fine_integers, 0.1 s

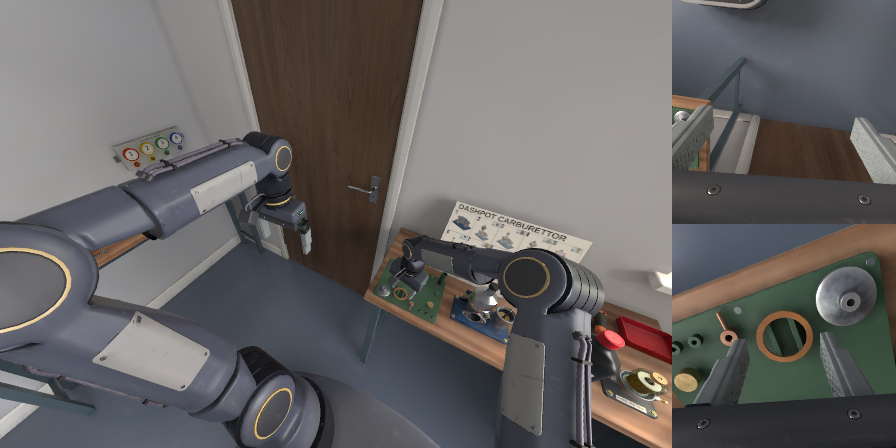R 526 14 37, 1 0 -100, 33 94 0, 56. L 331 315 338, 0 0 -100, 0 100 0, 110. Base. Camera 47 38 742, 66 32 -68, 44 -90 0
52612,1409,3675,5264,30911,28,5625,33062,31508,33810,-4,-31397,12,11000,0,0,0

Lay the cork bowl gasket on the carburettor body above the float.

52607,1435,3302,5265,30911,24,5625,33066,31520,33805,-3,-31407,-1,11000,-7,-4,2
